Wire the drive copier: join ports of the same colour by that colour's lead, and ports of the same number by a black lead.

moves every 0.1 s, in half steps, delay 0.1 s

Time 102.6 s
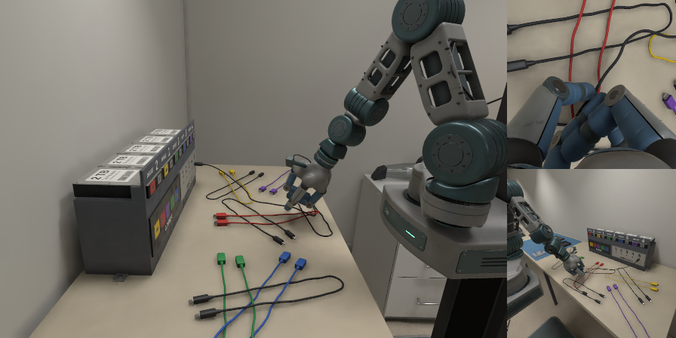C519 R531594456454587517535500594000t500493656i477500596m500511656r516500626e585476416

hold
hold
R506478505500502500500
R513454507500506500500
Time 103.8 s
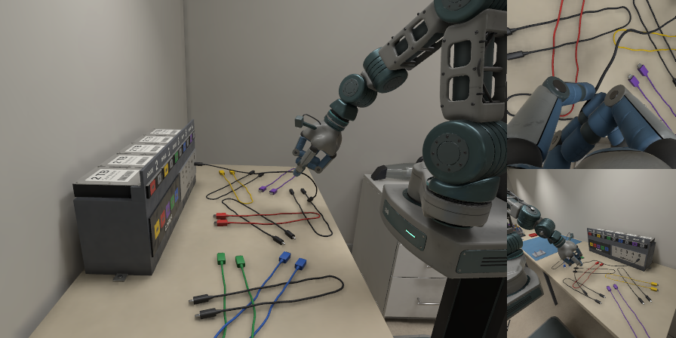C519 R537569462454587520540500592000t500493656i477500596m500511656r516500626e595469400

R500448520e488494479
R498446518e486496481
R498444518e483498482
R494446518e483500486
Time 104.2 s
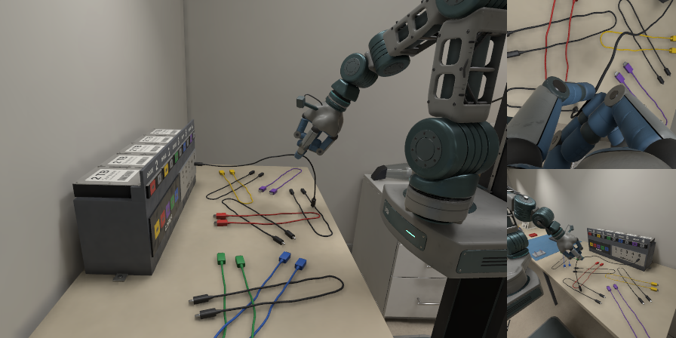C519 R537557466455587520540500592000t500493656i477500596m500511656r516500626e592469396

R492448517e483500490
R494448518
R495452516
R495458512
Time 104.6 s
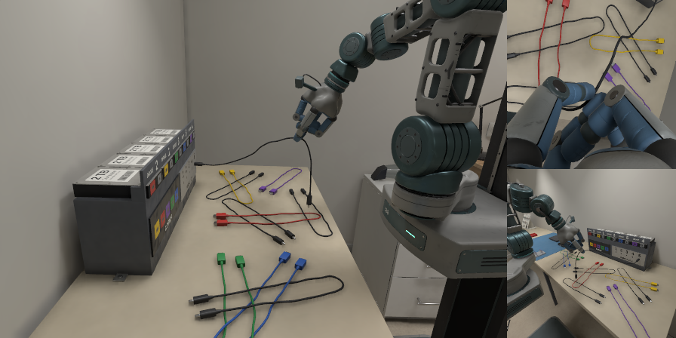C519 R535546470455587520540500592000t500493656i477500596m500511656r516500626e589469395

R495476508
R498492502500500500500
hold
hold
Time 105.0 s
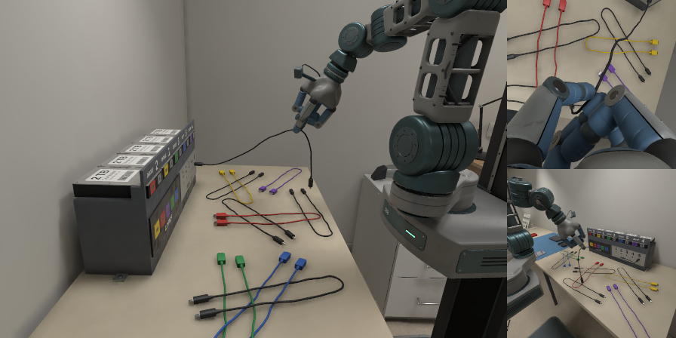C519 R535543471455587520540500592000t500493656i477500596m500511656r516500626e589469395

hold
hold
hold
hold
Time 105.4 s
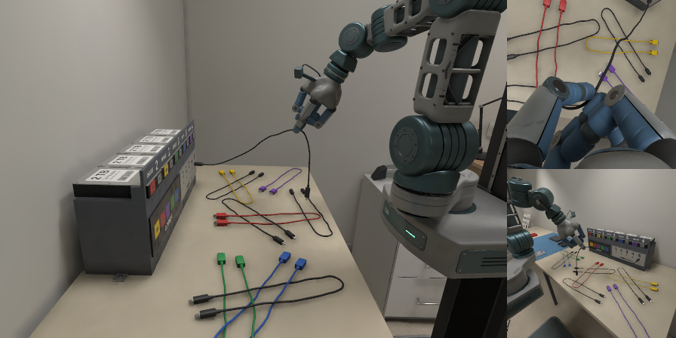C519 R535543471455587520540500592000t500493656i477500596m500511656r516500626e589469395

hold
hold
hold
hold
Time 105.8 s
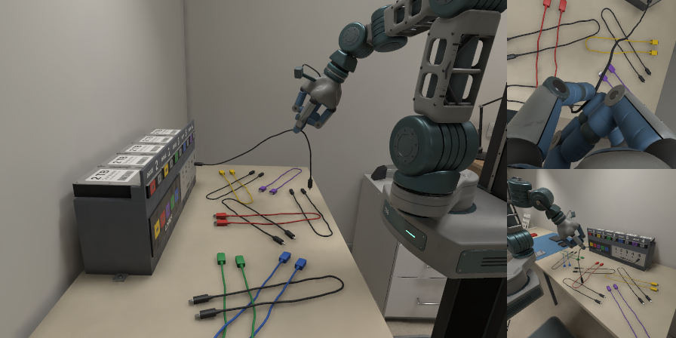C519 R535543471455587520540500592000t500493656i477500596m500511656r516500626e589469395

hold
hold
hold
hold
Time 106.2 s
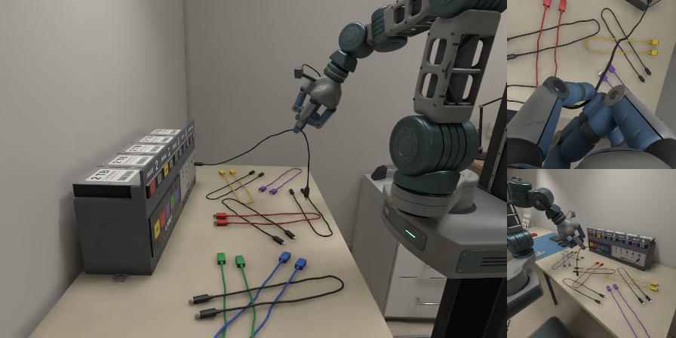C519 R535543471455587520540500592000t500493656i477500596m500511656r516500626e589469395

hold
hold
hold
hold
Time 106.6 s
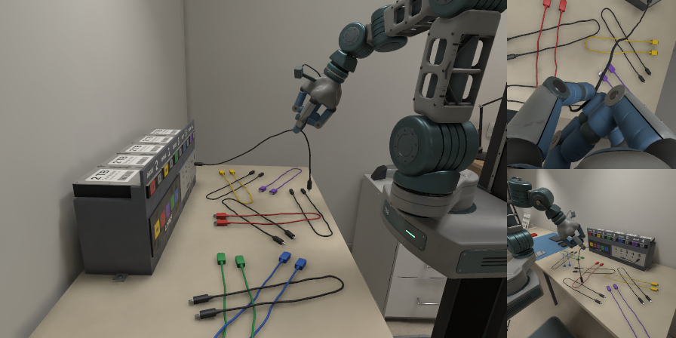C519 R535543471455587520540500592000t500493656i477500596m500511656r516500626e589469395

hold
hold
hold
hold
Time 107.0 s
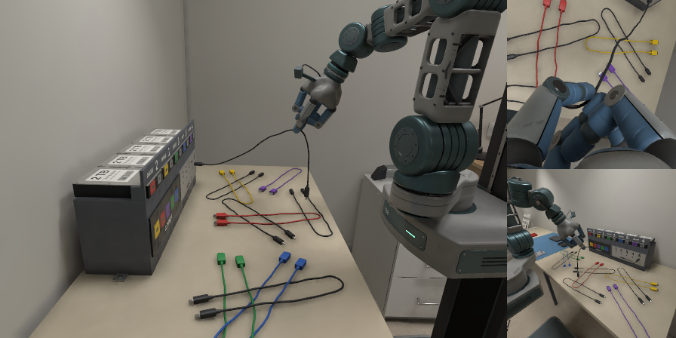C519 R535543471455587520540500592000t500493656i477500596m500511656r516500626e589469395

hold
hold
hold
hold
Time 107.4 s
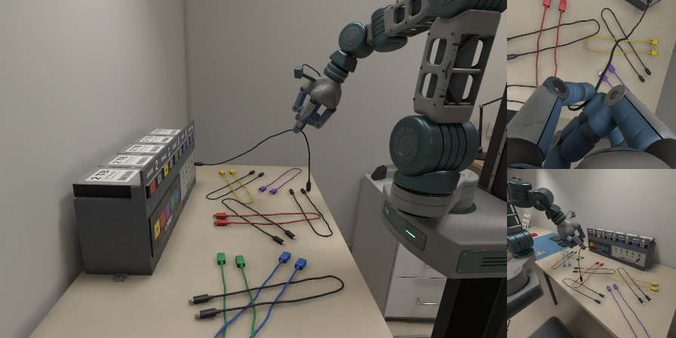C519 R535543471455587520540500592000t500493656i477500596m500511656r516500626e589469395

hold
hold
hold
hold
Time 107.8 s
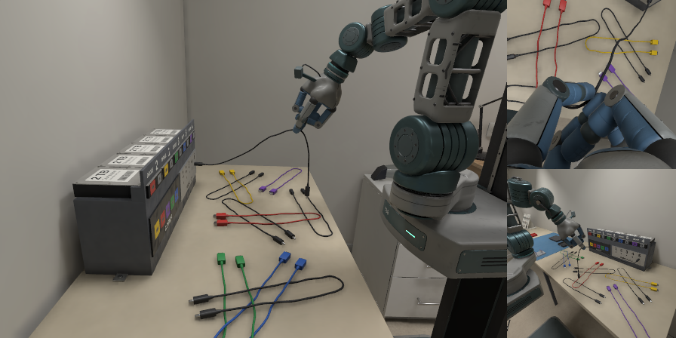C519 R535543471455587520540500592000t500493656i477500596m500511656r516500626e589469395

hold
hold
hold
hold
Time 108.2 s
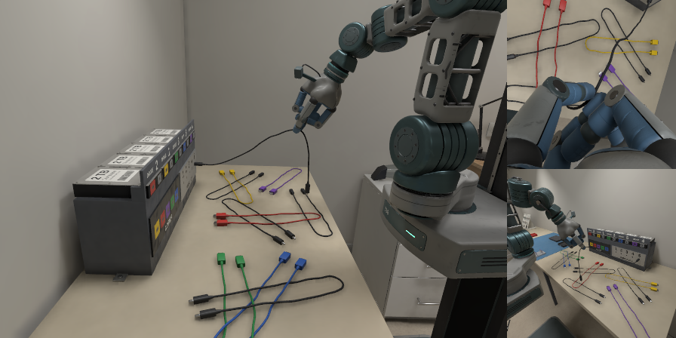C519 R535543471455587520540500592000t500493656i477500596m500511656r516500626e589469395

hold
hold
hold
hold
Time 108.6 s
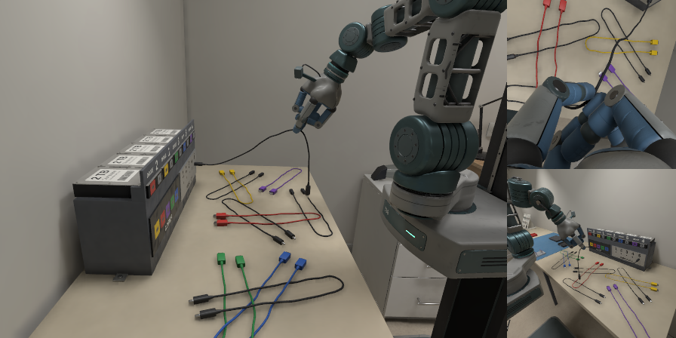C519 R535543471455587520540500592000t500493656i477500596m500511656r516500626e589469395

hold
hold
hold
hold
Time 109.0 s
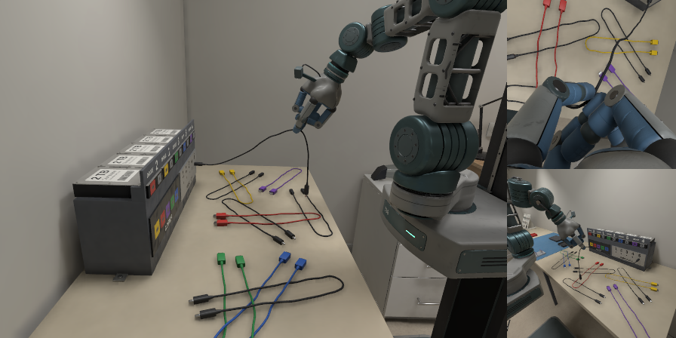C519 R535543471455587520540500592000t500493656i477500596m500511656r516500626e589469395

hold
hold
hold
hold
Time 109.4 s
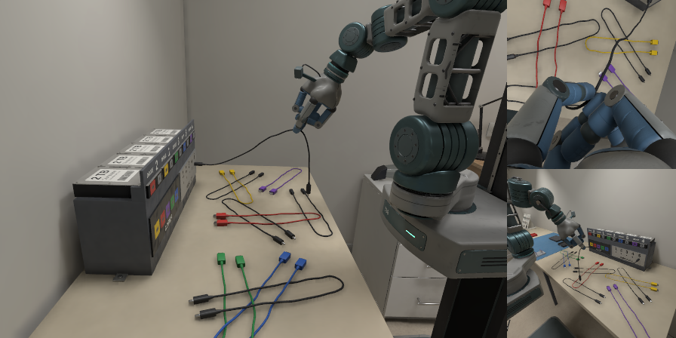C519 R535543471455587520540500592000t500493656i477500596m500511656r516500626e589469395

R483512515500496500500
R465526531500492500500
R457534538500492500500
R457532538500490500500
